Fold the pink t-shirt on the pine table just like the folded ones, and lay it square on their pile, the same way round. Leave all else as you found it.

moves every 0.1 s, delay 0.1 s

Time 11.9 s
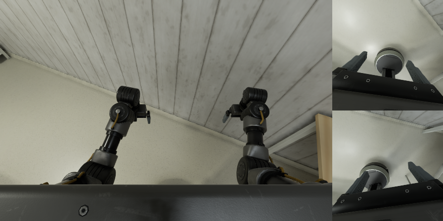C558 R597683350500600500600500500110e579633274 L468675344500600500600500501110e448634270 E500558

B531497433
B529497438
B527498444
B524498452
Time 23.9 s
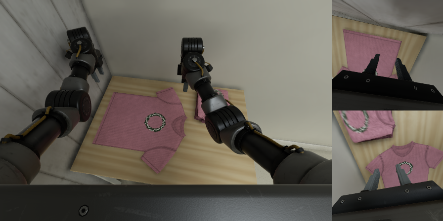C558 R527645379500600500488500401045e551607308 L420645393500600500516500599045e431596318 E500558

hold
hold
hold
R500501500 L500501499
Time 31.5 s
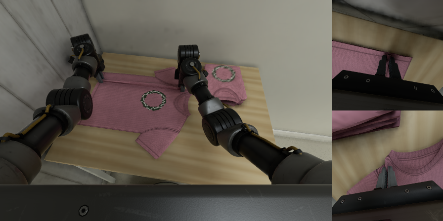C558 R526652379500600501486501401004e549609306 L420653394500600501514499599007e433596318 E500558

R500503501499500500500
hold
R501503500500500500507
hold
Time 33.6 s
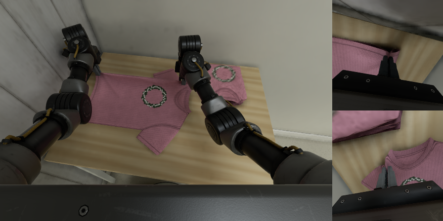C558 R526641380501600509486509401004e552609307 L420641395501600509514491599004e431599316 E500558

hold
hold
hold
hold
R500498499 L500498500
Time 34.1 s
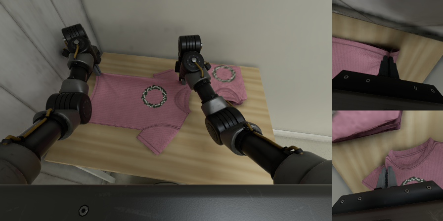C558 R526641380501600509486509401004e552609307 L420641395501600509514491599004e431599316 E500558

R500494499e500495500 L500494500e500494500
R500489500e500488500 L500489500e500488500
R500483500e500482500 L500483500e501482500
R500478500e500479500 L501478499e500479500
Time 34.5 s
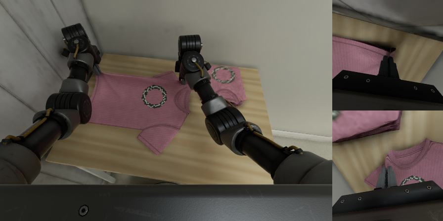C558 R526641380501600509486509401004e552610307 L420641395501600509514491599004e431600316 E500558

R501473500e501477501 L500473500e499478500
R500472500e501476502 L500473500e499477500
R500476500e501477501 L500476500e500477500
R500477500e500477500 L500476500e500477500
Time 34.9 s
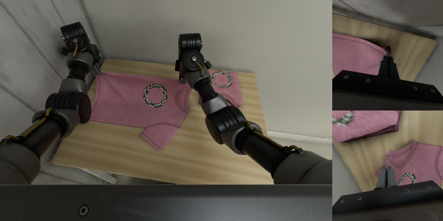C558 R526639380501600509486509401004e552610307 L420639395501600509514491599004e431600316 E500558

R501477499e500478500 L500477500e500477500
R500476499e500478500 L500477500e500477500
R500479499e500479499 L500479499e500478500
R500479500e500478500 L500478500e500478500
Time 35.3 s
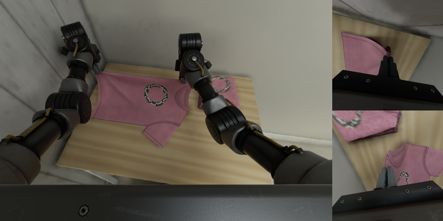C558 R526639380501600509486509401004e552608307 L420639395501600509514491599004e431599316 E500558

R500478500e500478500 L500478500e500478500
R500477500e500478500 L500478500e500478500
R500478500e500478500 L500478499e500479500
R500479500e500478500 L500478499e500479500
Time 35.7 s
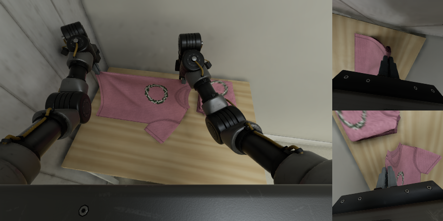C558 R526639380501600509486509401004e552610307 L420639395501600509514491599004e431600316 E500558

R500480500e500479500 L500479500e500479500
R500479500e500479499 L500479500e500479500
R500478500e500479499 L500478500e500479500
R500479499e500479500 L500479500e500479500
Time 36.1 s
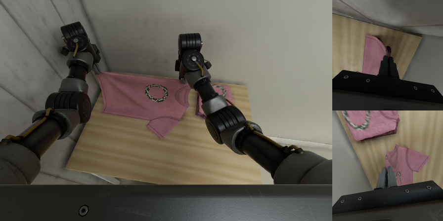C558 R526639380501600509486509401004e552609307 L420639395501600509514491599004e431600316 E500558

R500480499e500479500 L500480500e500479500
R501482500e500480499 L500482500e501479499
R501487500e499483498 L500487499e501483499
R500493500 L500494499
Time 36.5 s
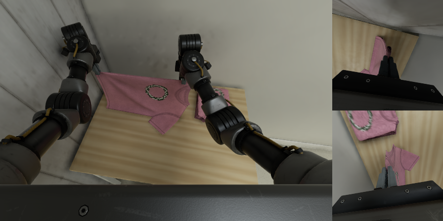C558 R526640380501600509486509401004e552610307 L420640395501600509514491599004e431600316 E500558

R500498500
hold
hold
hold
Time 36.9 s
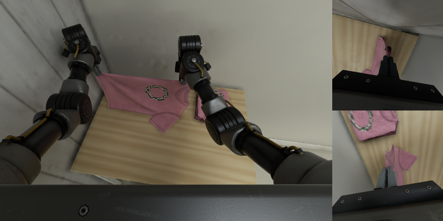C558 R526641380501600509486509401004e552609307 L420641395501600509514491599004e432599316 E500558

hold
hold
hold
hold
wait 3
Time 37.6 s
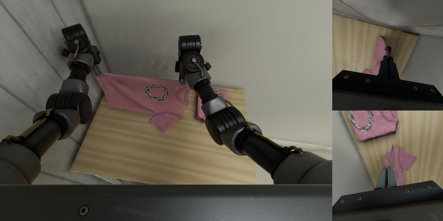C558 R526641380501600509486509401004e552609307 L420641395501600509514491599004e431599316 E500558

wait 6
R501492501503500500500 L502491502503500500500
R503484503506500499500 L504484504506500499500
R505479505507500499500 L505479505507500499500
R506478506508500499500 L505478505508500499500
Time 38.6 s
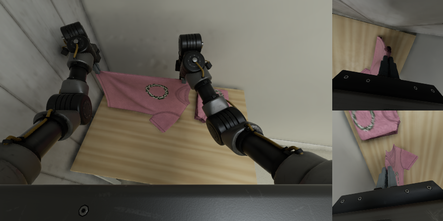C558 R527638381502599513486513402004e553609307 L420638396502599513514487598004e432600315 E500558

R506478507508500499500 L506477508509500499500
R507478508509500498500 L507478509509500498500
R508478510509500498500 L508477510509500498500
R509478511510500499500 L508477511510500499500
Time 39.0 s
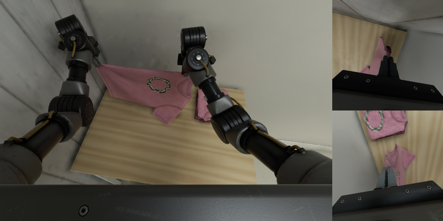C558 R529629384503597524487525404004e558609308 L423629399504597524513475596004e433601315 E500558

R510478511510500499500 L509478512511500499500
R511479512511500498500 L510479512511500499500
R511480513511500498500 L511480513511500498500
R512482515511500498500 L512482514511500498500
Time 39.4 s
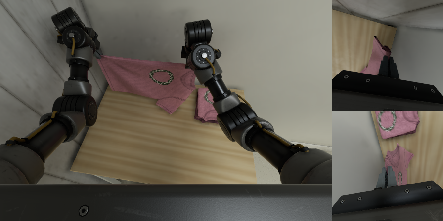C558 R533620389505592538487538408004e562608310 L426620404505592538513461591004e436601315 E500558

R512484515511500499500 L513483516511500499500
R513485516511500499500 L513484516511500499500
R513486516511500499500 L513485516511500499500
R513487516510500498500 L512487515511500499500
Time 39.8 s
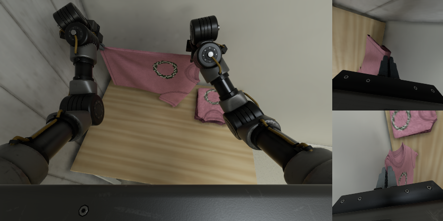C558 R538613395507585552488552415004e568607311 L432613410507585552512448584004e442600315 E500558

R512488515509500498500 L512489515510500499500
R511490513508500499500 L511491513508500498500
R507494508505500499500 L507494508505500499500
hold
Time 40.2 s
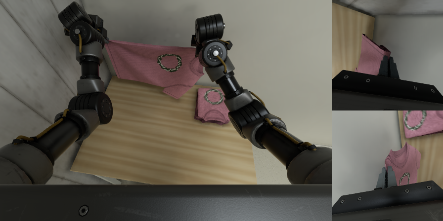C558 R542608401509579561489562422004e571606312 L436608416509578562511438577004e448600316 E500558

R500499500501500500500
hold
hold
hold
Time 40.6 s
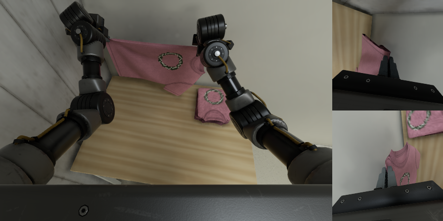C558 R543608402509577564489564424004e572607311 L437607417509576564511435575004e449599316 E500558

hold
hold
hold
hold
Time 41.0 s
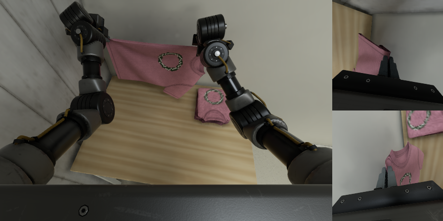C558 R543608402509577564489564424004e572607311 L437608417509576564511435576004e449599316 E500558

hold
hold
hold
hold
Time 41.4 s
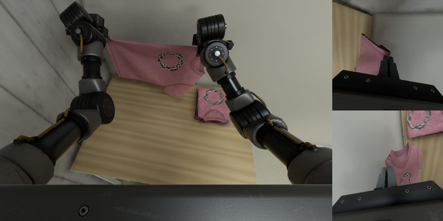C558 R543608402509577564489564424004e572607311 L437608417509576564511435576004e449600316 E500558

hold
hold
hold
hold
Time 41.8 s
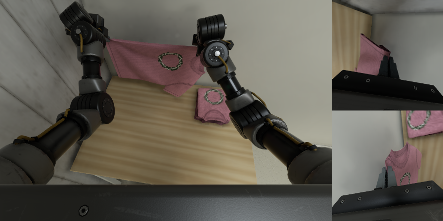C558 R543608402509577564489564424004e572607311 L437608417509576564511435576004e449600316 E500558

hold
hold
hold
hold
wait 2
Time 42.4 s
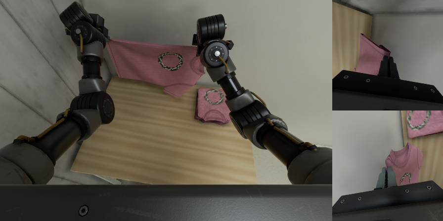C558 R543608402509577564489564424004e572607311 L437608417509576564511435576004e449600316 E500558

hold
hold
R499504494 L499504494499500500500
R499509488499500501500 L499509488499500501500
R499512484499500502500 L498512485
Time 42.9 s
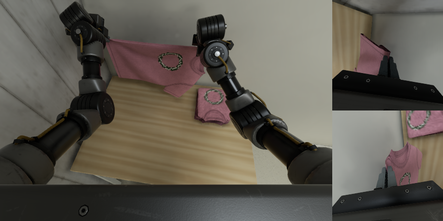C558 R543608401509577564489564424004e572607311 L437608416509577564511436576004e449600315 E500558

R499512483499500502500 L499511484499500501500
R499513483499501502500 L498512483499500501500
R498513483499501502500 L498513483498500502500
R498513482498500502500 L498514482
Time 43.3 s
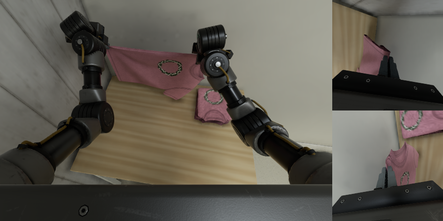C558 R543613396507578563488563423004e575612307 L436612411508578563512437577004e448606310 E500558

R498514482498499502500 L498514482498500501500
R498515481498500502500 L498515481498500501500
R498514480498500502500 L498515480498500502500
R498515480498500502500 L498515480498500502500
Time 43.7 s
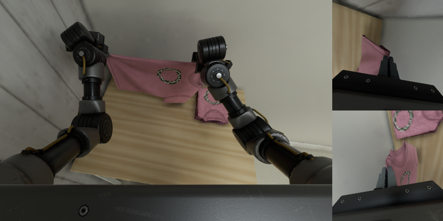C558 R542619387504580560486560422004e577617301 L436619402506579560513439578004e446613305 E500558

R498515480498500502500 L498515480498500501500
R498516479498500502500 L497516479497500501500
R498516478498500502500 L497516478497500502500
R498516478497500502500 L498516479498499502500
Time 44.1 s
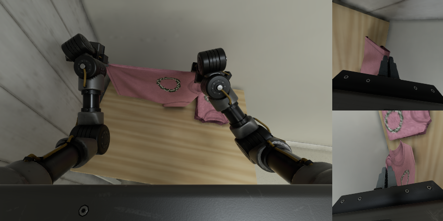C558 R541625379502581558484558420004e579621295 L435625394505581558515442580004e443619298 E500558

R497517478497500502500 L498517478498500502500
R497517478498500502500 L497517478498500501500
R498517478498500502500 L497517477497500501500
R498517477497499502500 L498517477497500501500
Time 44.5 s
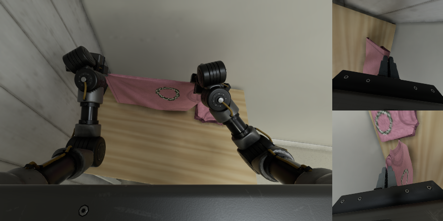C558 R540633370500583555483554418004e582626288 L434632385502583555516445582004e439625290 E500558

R498518476497499502500 L498518477497500501500
R498518477498500502500 L498518477497500501500
R498518477498500501500 L497518477
R497518477497500501500 L497518477498499502500
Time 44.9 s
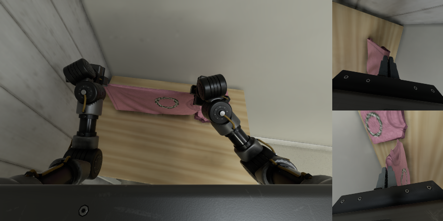C558 R539640360497585552482551416004e584630280 L433640375501585552516449584004e437630281 E500558

R498518477497500502500 L498518477497499502500
R497518477497500502500 L497518477497500501500
R497517477497499502500 L497518477497500500500
R498517477 L498518477497500501500
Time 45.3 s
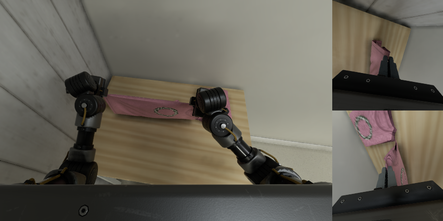C558 R538647351495587549481548414004e587633273 L432647366499587549517452586004e434634272 E500558

R499518477498500501500 L498518478497500502500
R499518477498500501500 L498518478498500502500
R498517478497500502500 L499517478498499501500
R498517479497500502500 L498517478497499501500
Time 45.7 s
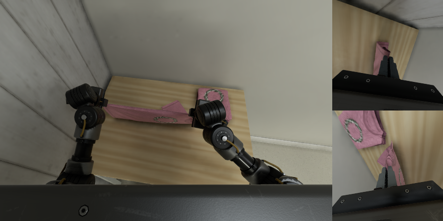C558 R537655341493588547481545413004e589635264 L431655357497589546518455588004e432637263 E500558

R498516479498500502500 L498517479497500501500
R498516479498499501500 L498517480498500501500
R499516480498499501500 L499516480498500501500
R500516480 L499516480
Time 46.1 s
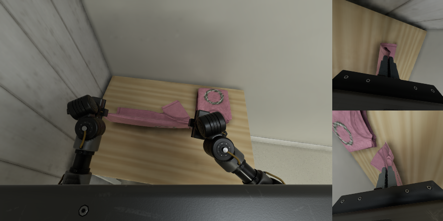C558 R537662333491590543480541411004e591637256 L430662348496590543517458589004e431639254 E500558

R499515480499500502500 L499515481498500501500
R499515481498500502500 L499515481
R499515481 L499514482498500501500
R500514482499500500500 L499515482
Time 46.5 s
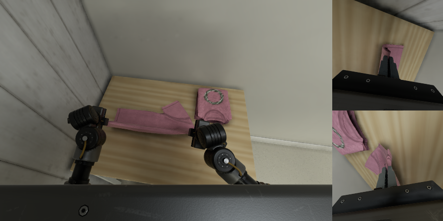C558 R536667325489590542480539410004e590638246 L430667341495591541518461590004e432640245 E500558

R501514483499500501500 L500514483499500502500
R500513484498500502500 L501513484499499502500
R499513483 L499512484
R499512485499499500500 L498512484498500500500
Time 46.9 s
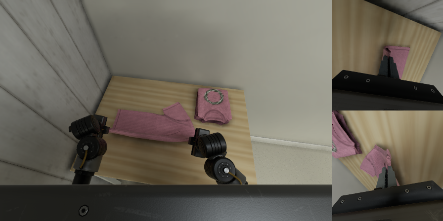C558 R536674317487591539479536409004e589638237 L430674333493592539518463591004e431640238 E500558

R501511487 L500511486
R500506492499500501500 L501507492
R501502497 L500503497
hold
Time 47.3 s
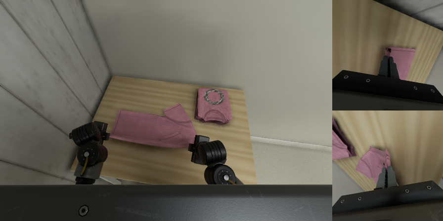C558 R536678312486591538480535409004e588638231 L430678327493592538518464592004e434640233 E500558

R500500500
hold
hold
hold
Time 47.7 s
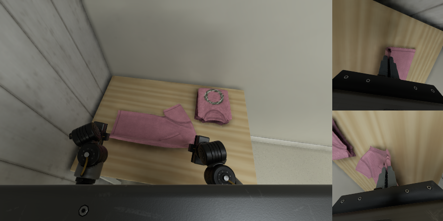C558 R536678312486591538480535409004e588638230 L430678327493592538518464592004e435640232 E500558

hold
hold
hold
hold
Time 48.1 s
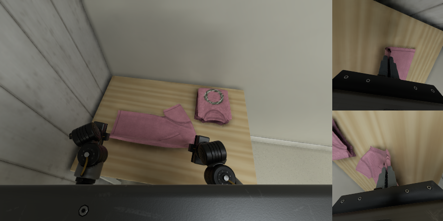C558 R536678312486591538479535409004e588638230 L430678327493592538518464592004e435640232 E500558

Le496499497
hold
hold
R499504495501500500500 L500504495501500500500e503499488
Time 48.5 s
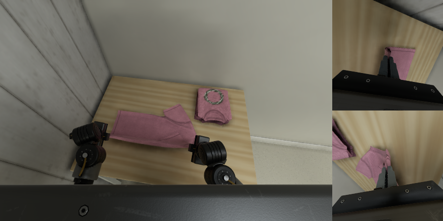C558 R536678312486591538479535409004e587638230 L430678327492592537518464592004e433640232 E500558

R500508491502500501500 L500508491e504498481
R500511488502501501500e505497484 L500511487502501500500e512498479
R499512485502501501500e510497488 L500511486503500500500e519499479
R501513486503500500500e512497489 L500513485503500500500e518498479
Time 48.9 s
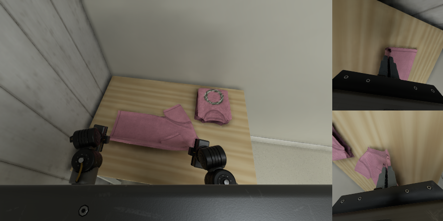C558 R536681309485591540479536409004e588638225 L430681324493592539519463591004e436640226 E500558

R500513484503500501500 L501513485503500501500e517496479
R500513484503501501500 L498514484503501501500e514495479
R499513483503501501500 L498514483503501500500
R499514483503501501500 L499514483503500500500
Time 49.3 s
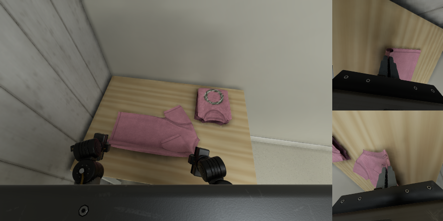C558 R536687303485589544478540411004e591636219 L430687318492590543519459589004e443638217 E500558

R500514483503501501500 L500514483503500500500
R500513483503501501500 L500514484503501501500
R500513484503501501500 L500513484503501501500
R500512484503501501500e505495488 L499512485503500500500
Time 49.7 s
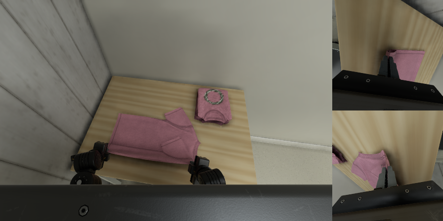C558 R536692297484587547476543413004e592634212 L429692312492588546520456588004e448636210 E500558

R500511485503500501500 L499511485503500500500
R500510487503500501500 L500511486503500500500
R500509489503501501500 L500509488503501500500
R500506492 L500505493
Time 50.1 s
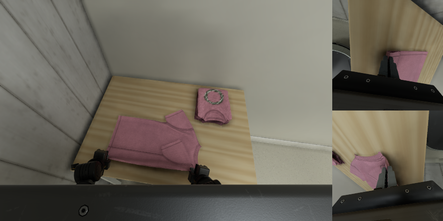C558 R536697290483584552475547415004e594632208 L429697305492586551520452585004e448633203 E500558

hold
hold
hold
L500500500
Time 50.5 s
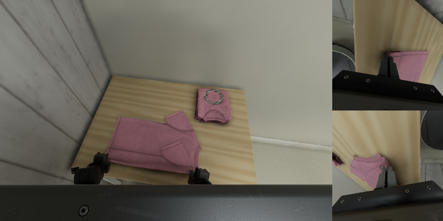C558 R536699288483583553474548416004e594631206 L429699304493585552521450584004e448633201 E500558

hold
hold
R499500500e507501509
Re517502521
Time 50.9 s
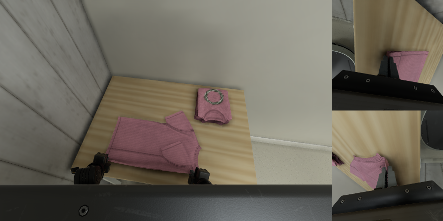C558 R536699288483583553474548416004e594631206 L429699303493585552521450584004e448632201 E500558

Re522502528
Re521502530
Re519501532
Re517501532
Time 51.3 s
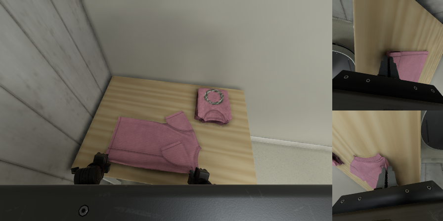C558 R535699288483583553474548416004e601632216 L429699303493585552521450584004e448632201 E500558

Re515500532
R500500500500500500526e512500529 L500500500500500500527
R501499500 L500499500
R500498500 L500498500
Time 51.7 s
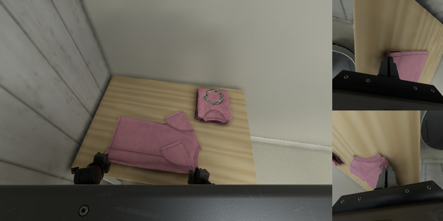C558 R536699288484583553474548417004e608632229 L429699303493585552521450584004e448633201 E500558

R500497499 L500497499
R499497499
R500498499 L500498500
R501496498 L500495498
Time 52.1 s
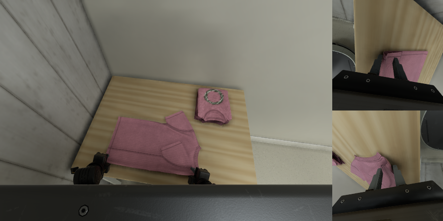C558 R536698288484583553474548416030e608632230 L429698303493585552521450584031e448632201 E500558

R503489493 L501488493
R504483489 L502483488
R503481489499500500500 L502481489499500500500
R501482494498499499500e499500497 L501482494498500500500
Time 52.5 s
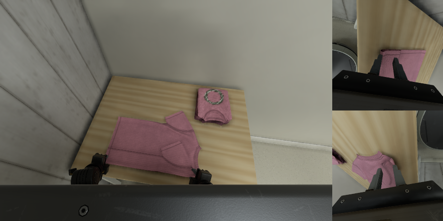C558 R537694285483583553474548416030e609631226 L430694300493585552521451584031e449631197 E500558

R499484503496499499500 L501485502496499500500
R498485512494499498500 L500487510494499500500
R497485520492499498500 L500488517492499499500
R495484526492498498500 L501488521492499499500
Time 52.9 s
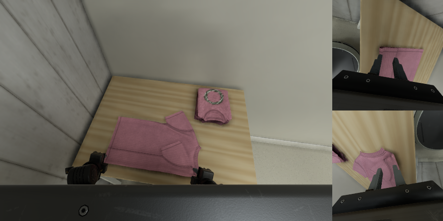C558 R537687286484586548476544414030e607632228 L430687301492588547520455587031e450631199 E500558

R493485531492498498500e488507537 L502489525492499499500
R493487535492498498500e483507529 L503490528492499499500
R493489539492499498500e469510512 L502492530491499499500
R493491539491499498500 L502494530491499499500
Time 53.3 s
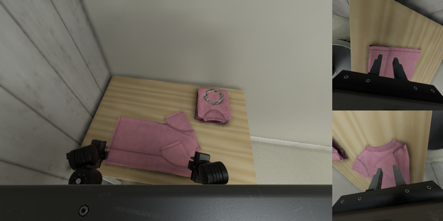C558 R535681296485591539479536409030e601635240 L431683309493592538518463591031e438637214 E500558

R494494537491498498500 L503495529492499499500
R495497535492498498500 L504497527492499499500
R496499533493499498500 L505498526493499499500
R497499534495500497500 L505499525494499499500
